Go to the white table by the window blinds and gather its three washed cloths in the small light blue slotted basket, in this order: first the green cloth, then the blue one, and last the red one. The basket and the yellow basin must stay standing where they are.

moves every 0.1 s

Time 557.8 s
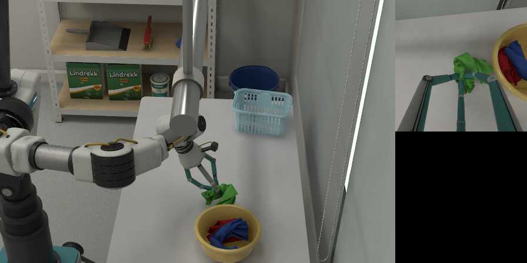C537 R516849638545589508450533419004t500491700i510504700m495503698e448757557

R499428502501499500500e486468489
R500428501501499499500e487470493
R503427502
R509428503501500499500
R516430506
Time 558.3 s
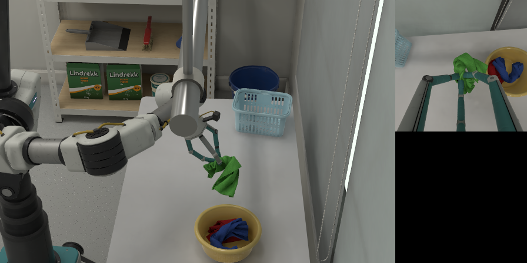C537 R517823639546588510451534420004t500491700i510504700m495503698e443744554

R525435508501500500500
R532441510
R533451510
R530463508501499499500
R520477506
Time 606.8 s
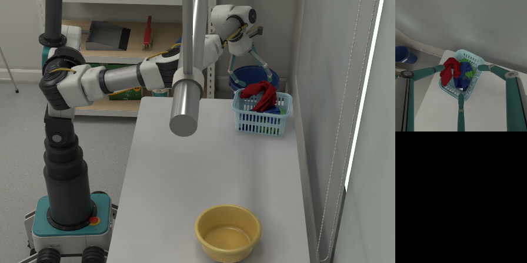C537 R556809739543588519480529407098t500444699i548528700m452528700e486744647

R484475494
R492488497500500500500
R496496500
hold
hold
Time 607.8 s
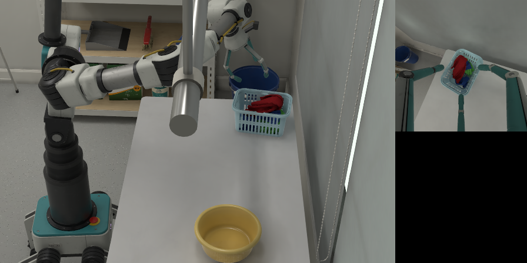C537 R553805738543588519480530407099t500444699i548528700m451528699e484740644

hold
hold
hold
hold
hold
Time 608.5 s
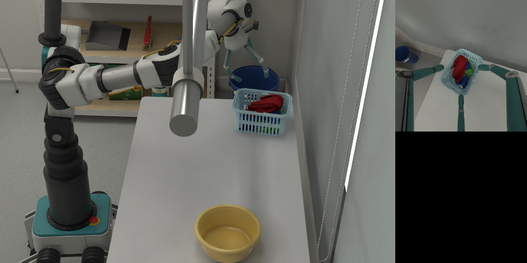C537 R553805738543588519480530407099t500444699i548528700m451528699e484740644

done
